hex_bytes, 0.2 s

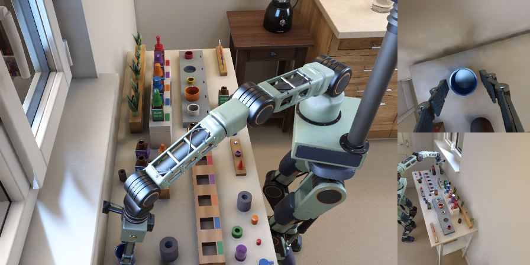R -200 1013 573, -26 97 -2, -6 0 100, 69. Base. Camera 1067, 0 69 72, 100 0 0

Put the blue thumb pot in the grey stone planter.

8047FF7F8800800800A4F800800800
